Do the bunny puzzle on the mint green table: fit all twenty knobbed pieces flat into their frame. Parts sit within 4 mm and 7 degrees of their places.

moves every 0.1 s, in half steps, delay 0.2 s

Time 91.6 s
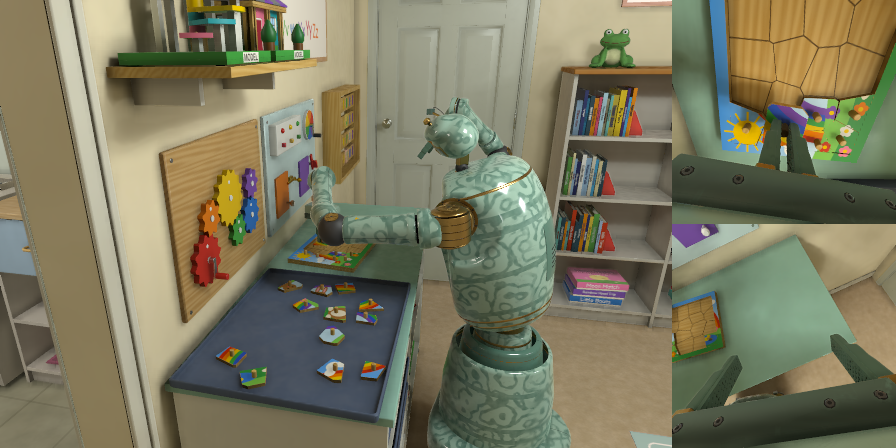C520 R585596717449583524542500591110e662600724 L489653635500600499587500451009e498616565

L500514498500502500500
hold
hold
hold
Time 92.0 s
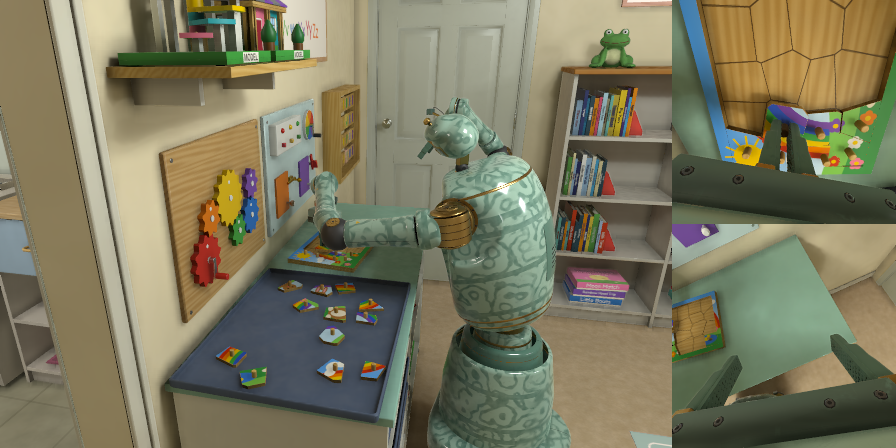C520 R585596717449583524542500591110e662600724 L490658638500600500581500441009e500620568

L496502499
L492506501
L494510501
L498512500
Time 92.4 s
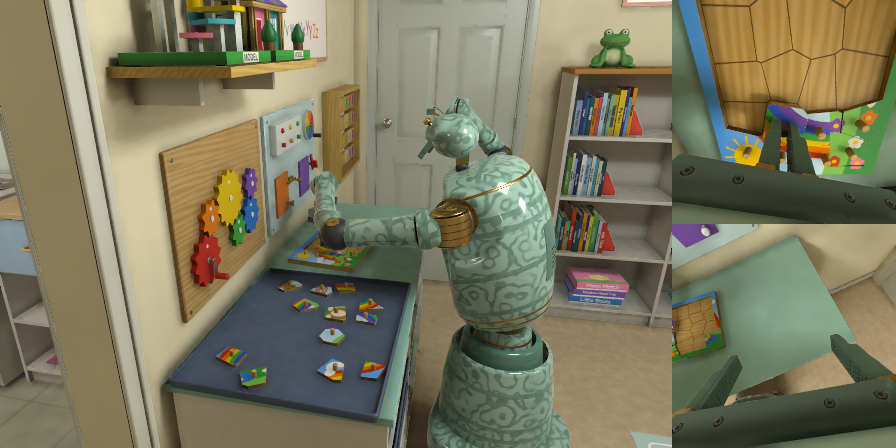C520 R585596717449583524542500591110e662600724 L490659638500600500581500441009e500620568

L501510496
L501508494
L501508494
L501506496
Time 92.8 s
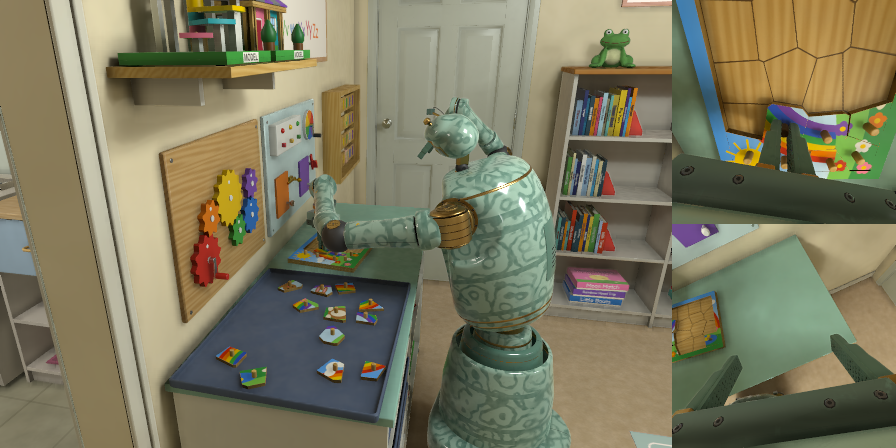C520 R585596717449583524542500591110e662600724 L489661638500600500581500442009e500623568

hold
hold
L500500498500500500517
hold
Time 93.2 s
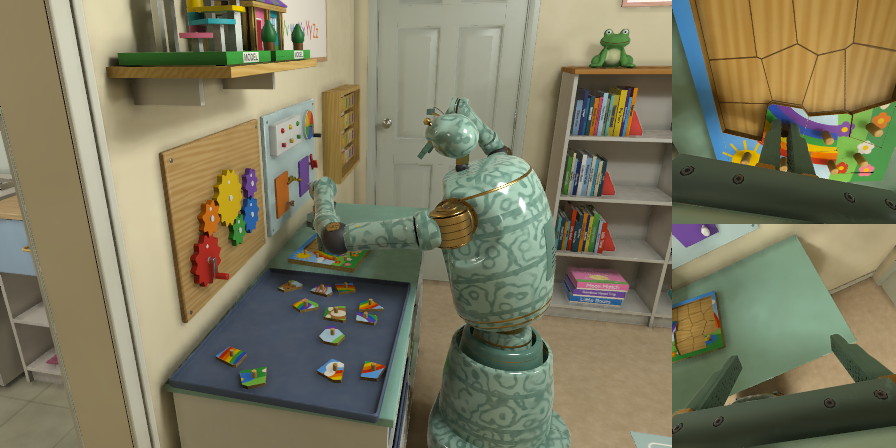C520 R585596717449583524542500591110e662600724 L489663638500600500581500442009e500623567

hold
hold
L502496500
L502482500500498500500
L501464494500496500500e496480498
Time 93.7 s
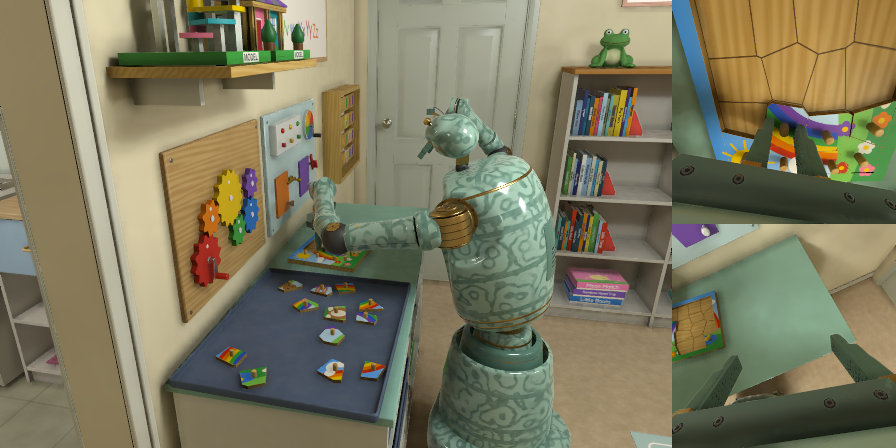C520 R585596717449583524542500591110e662600724 L489663637500600500581500442026e500623567

L494452469500490500500
L490452440500482500500
L485464415500478500500
L483476401500478500500
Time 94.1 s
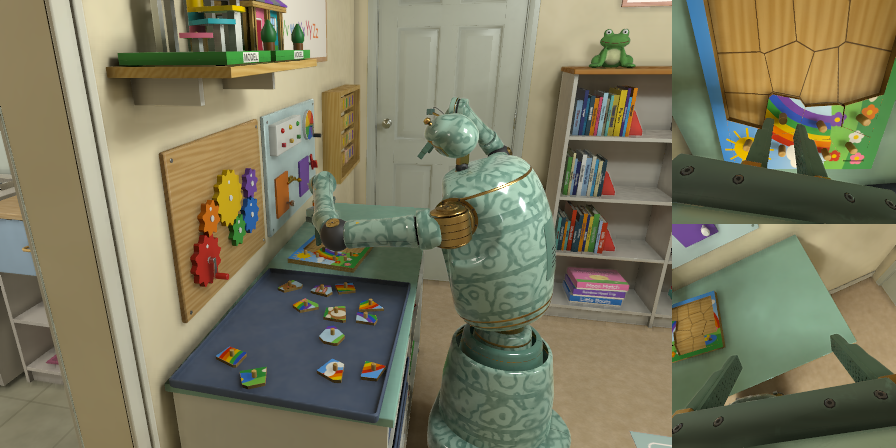C520 R585596717449583524542500591110e662600724 L488655633500600500584500446026e498617561

L481488395500480500500
L479496394500480498500e503500402
L479500394500480498500e508502404
L482500393498480500500e514500405
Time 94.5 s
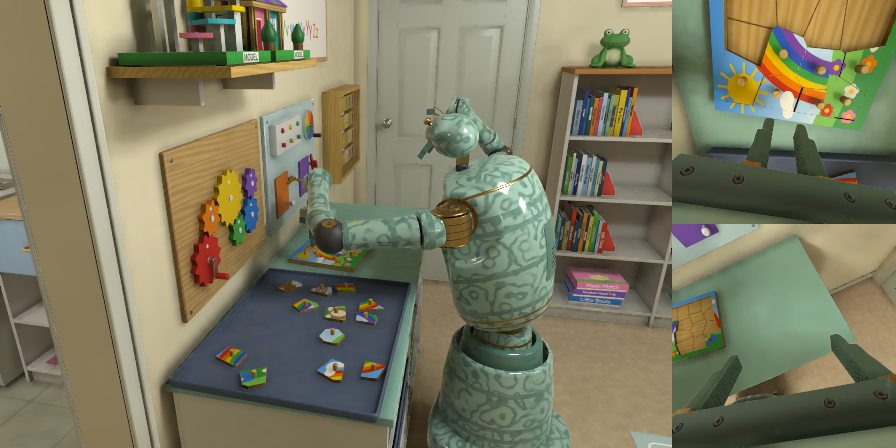C520 R585596717449583523542500591110e662600724 L484650614499600500591501459026e496614544

L482500393498478500500
L480498392500478498500
L480500392500480498500
L481500395498480500500
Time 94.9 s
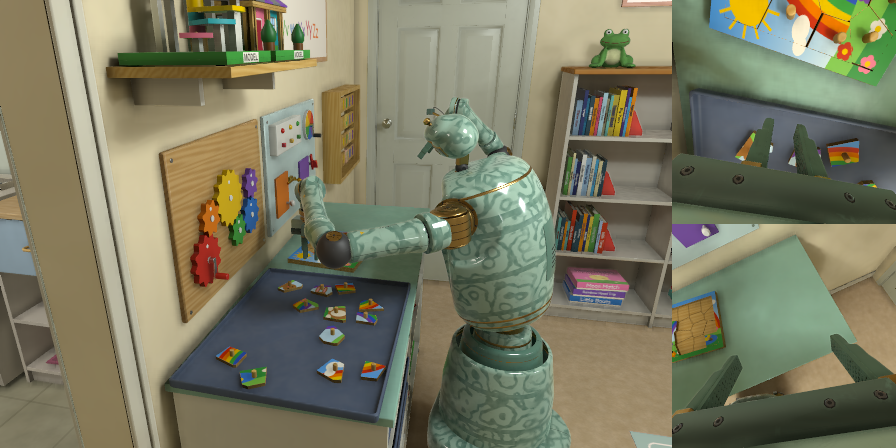C520 R585596717449583523542500591110e662600724 L479650589499600500597501476026e501614518

L481498395498480500500
L481498395500480500500
L481500395500478500500
L479500396498478500500
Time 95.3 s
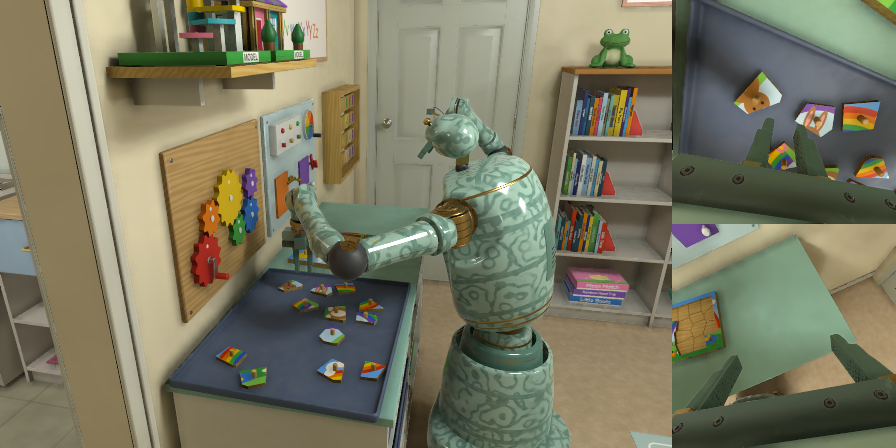C520 R585596717449583523542500591110e662600724 L475650568500600500599500489026e507613505

L481500397498480500500
L481498397500480500500
L481498397500480500500
L479498394498480500500
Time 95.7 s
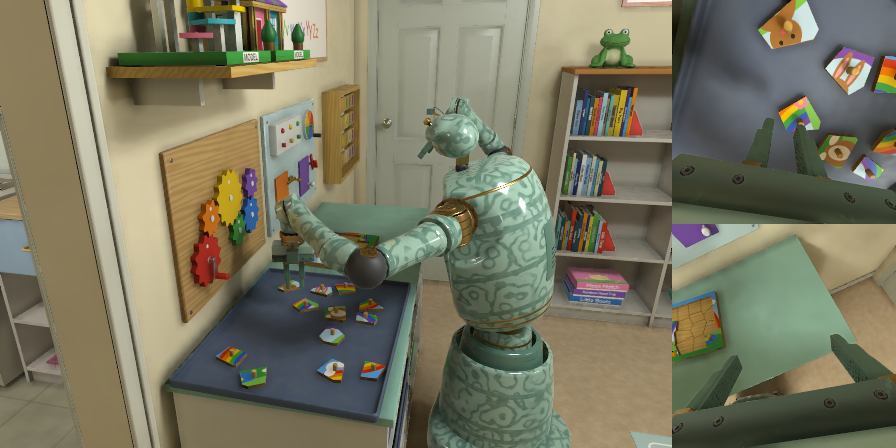C520 R585596717449583523542500591110e662600724 L470651545500600500600500505026e517611491

L481498397498480500500
L481498397500480500500
L481500395500480500500
L481500395498478502500
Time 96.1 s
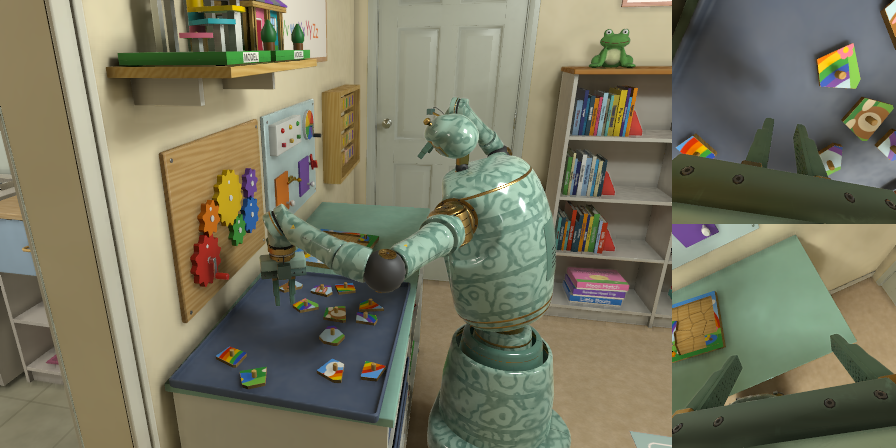C520 R585596717449583523542500591110e662600724 L464650519500600500597500523026e527608483

L479498396498478502500
L479498396500480500500
L481502399500480500500
L480506403498480502500
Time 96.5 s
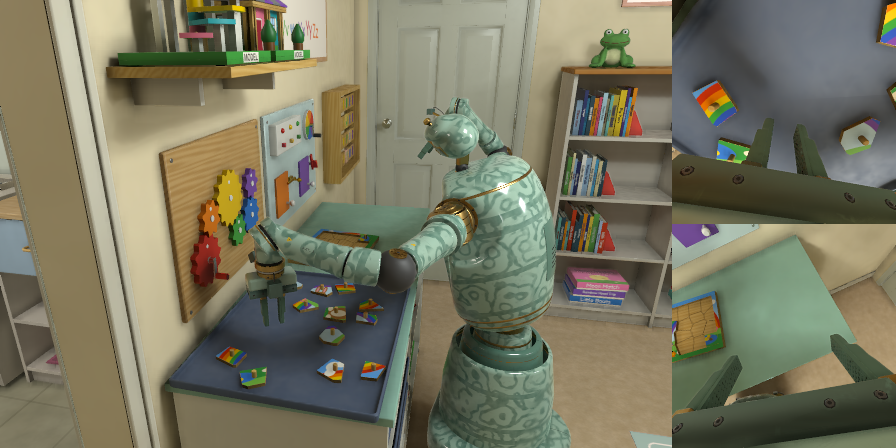C520 R585596717449583524542500591110e662600724 L460650499500600501593500536026e530607481

L483510415498480502500
L485516429498480500500
L488520450498482500500
L492522469498486502500
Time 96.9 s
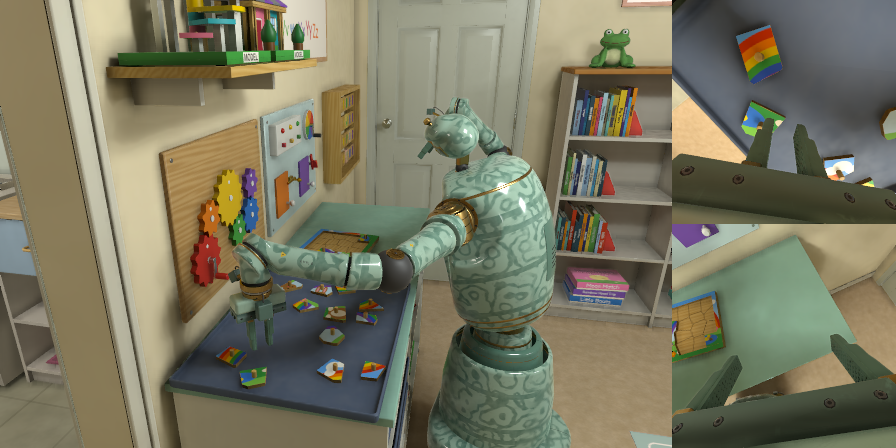C520 R585596717449583524542500591110e662600724 L456652477500600501586499550026e528608482

L496514485498492502500
hold
hold
hold
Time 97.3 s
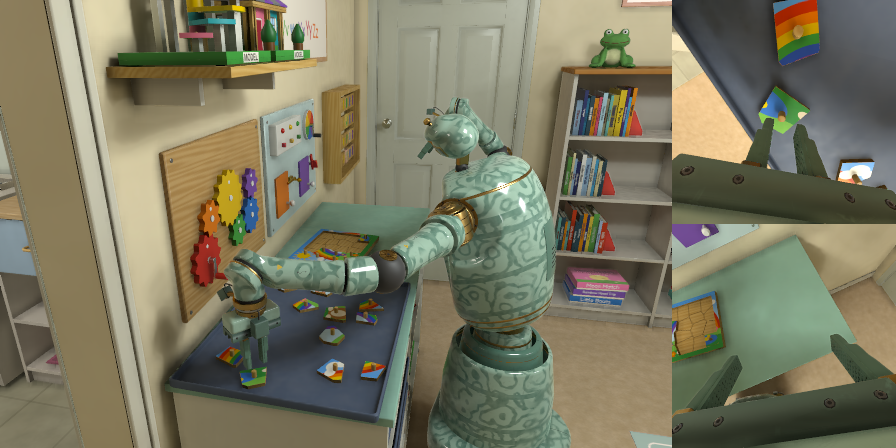C520 R585596717449583524542500591110e662600724 L454656469500600500581500559026e525610484

hold
hold
L500498502
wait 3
L498514498
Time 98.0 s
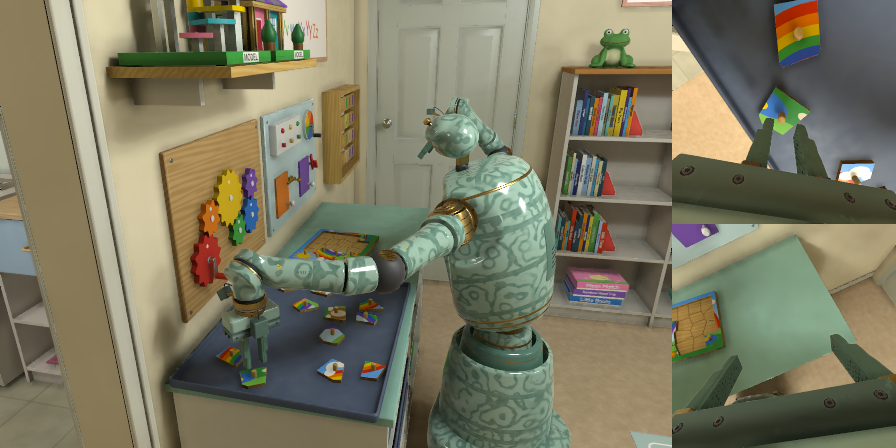C520 R585596717449583524542500591110e662600724 L454656470500600500581500559026e525610484

L496528498
L496532498
L498526500
L500516500
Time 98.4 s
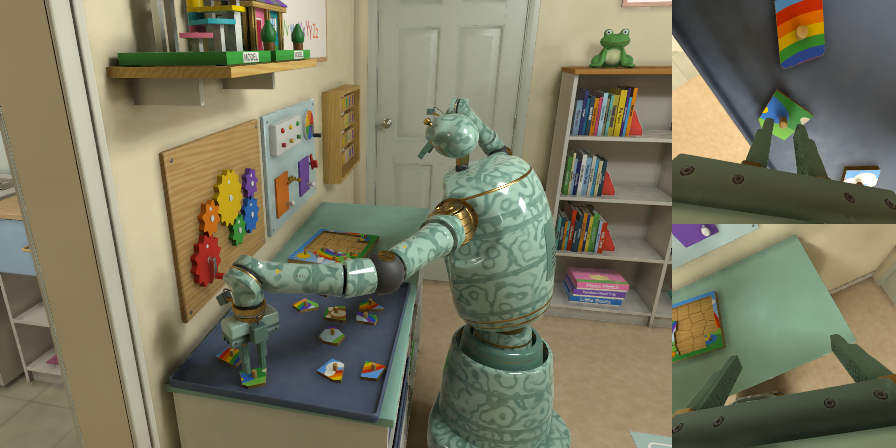C520 R585596717449583524542500591110e662600724 L453661469500600500581500559026e524611485

L502508500
hold
hold
hold
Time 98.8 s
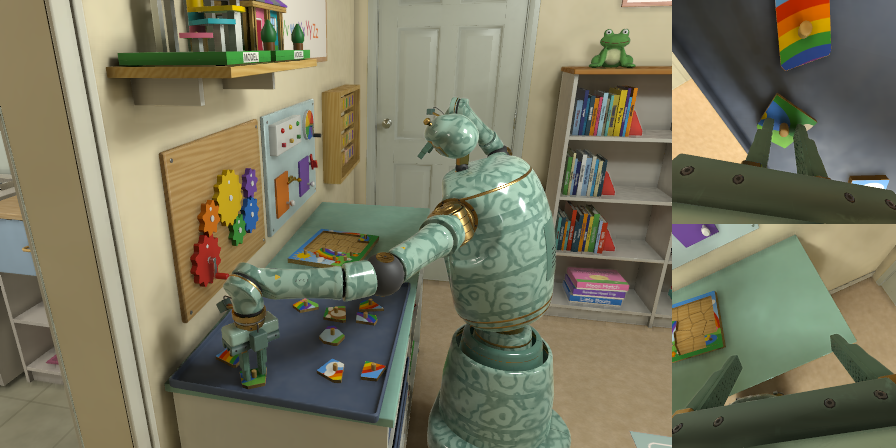C520 R585596717449583524542500591110e662600724 L453664469500600500580500559026e525611485

L500500500500500500474
hold
hold
hold
hold
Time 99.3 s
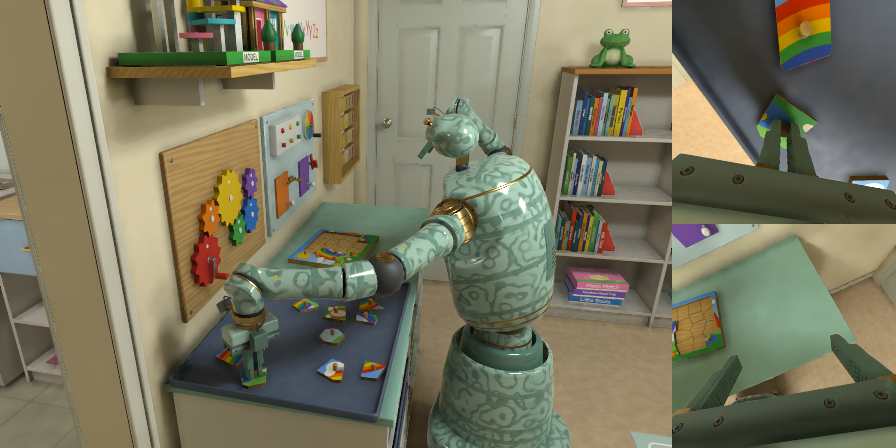C520 R585596717449583524542500591110e662600724 L453664470500600500580500559009e524612485

hold
L502480500500504500500
L503462506500508500500
L512450530500518500500
L521448557500528500500
L530458579502532500500
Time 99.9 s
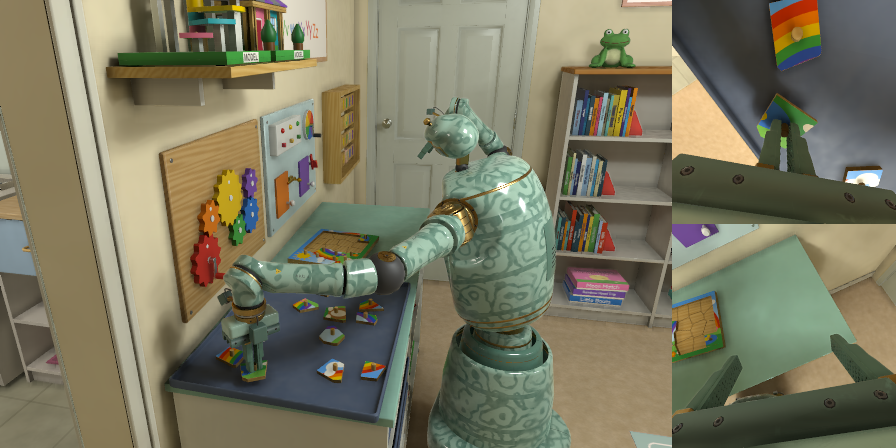C520 R585596717449583524542500591110e662600724 L454657473500600500585500553009e526610484

L536474595502534498500
L539488604502534498500
L539498604502532498500
L539500604502532498500
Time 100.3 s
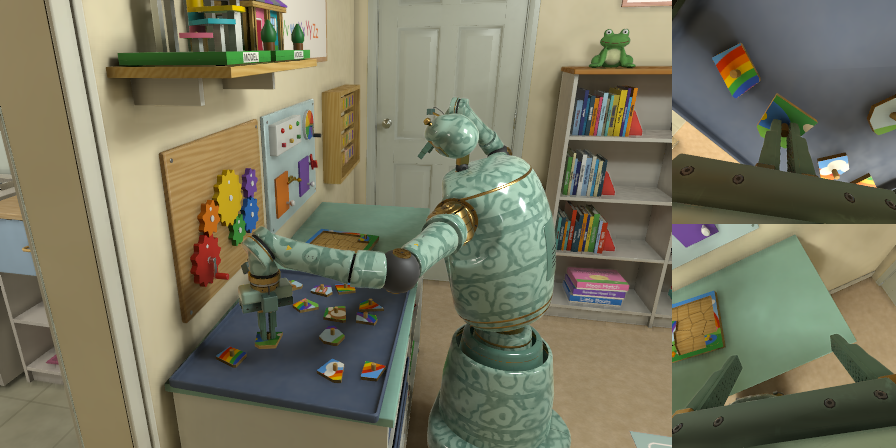C520 R585596717449583524542500591110e662600724 L460651489499600500594501533009e532607480

L539500606502534498500
L538502608502534498500
L539500606500532498500
L539500604500532498500
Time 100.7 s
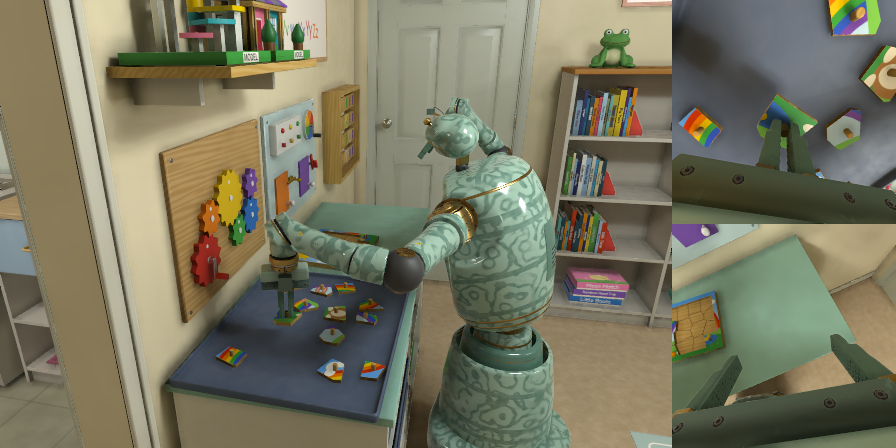C520 R585596717449583524542500591110e662600724 L469650512499600500600501508009e534606478

L537500606502534498500e465510524
L537500606502534498500
L538500608502534500500
L537500604502532500500
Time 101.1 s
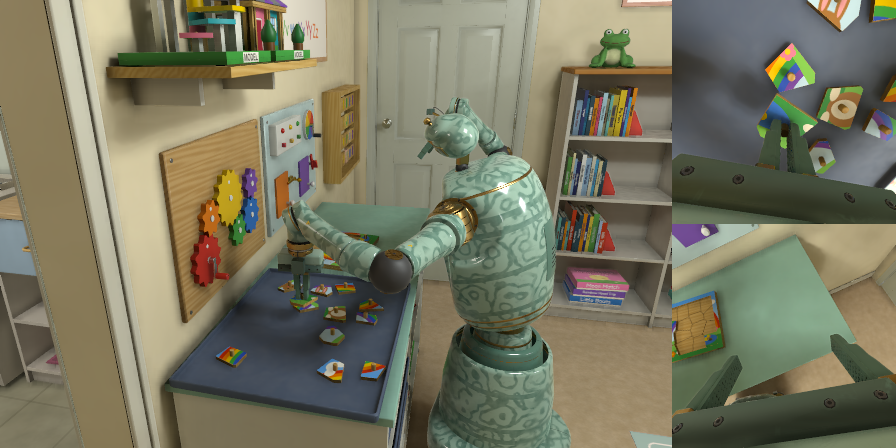C520 R585596717449583524542500591110e662599724 L478650538500600500598500480009e526609484

L537500604500532498500
L539500604500534498500
L537498604502534500500
L537498604502532500500
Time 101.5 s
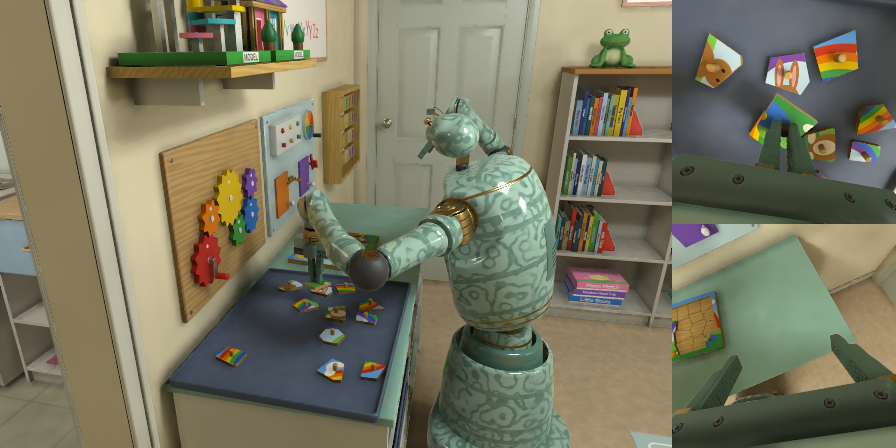C520 R585596717449583524542500591110e662599724 L486651558500600500591500459009e517612492

L537500604500532500500
L537500602500532500500
L537498602502532500500
L537498604502532498500
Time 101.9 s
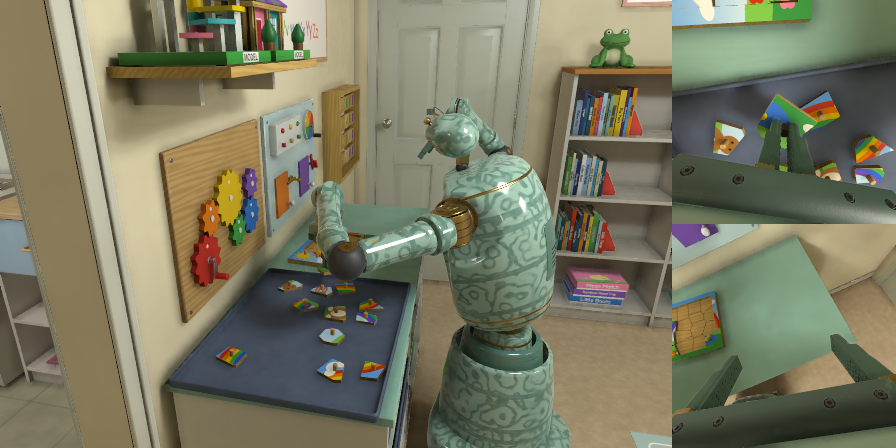C520 R585596717449583524542500591110e662599724 L494651581500600499578500437009e505614509

L537498604502532498500
L537500602502532500500e482512607
L537500602502532500500e490514608
L535500603500534500500e498510611
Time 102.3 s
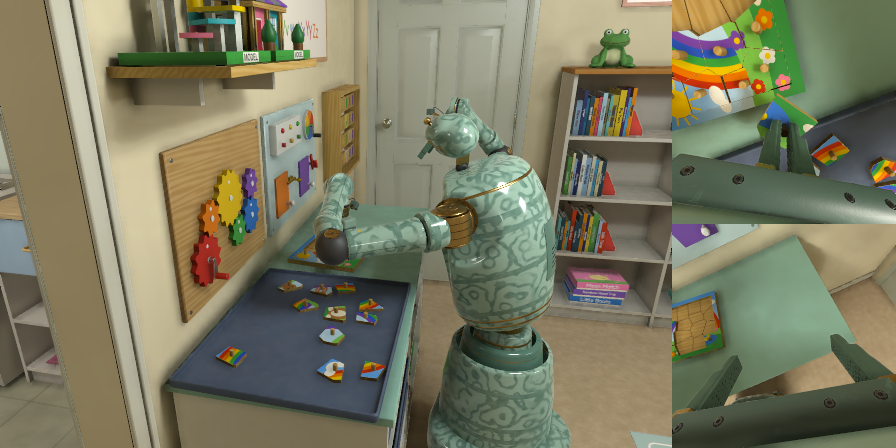C520 R585596717449583524542500591110e662599724 L504650607501600500558499418009e496615537

L535498603502534500500
L537498604502532500500e515496603
L537500604502532500500e521494602
L535504601502532500500e530508599
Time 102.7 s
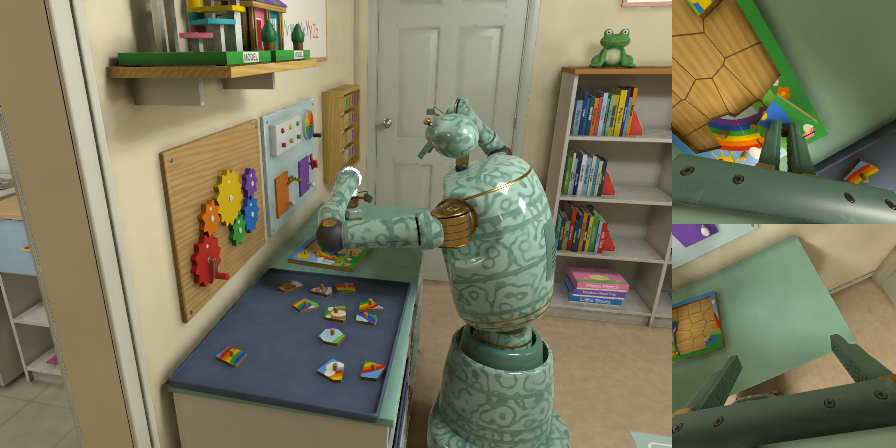C520 R585596717449583524542500591110e662600724 L512650630501600499535499406009e498616561

L532512595502532500500e538522594
L526518578502532500500
L521524557502530500500
L510528532502520500500
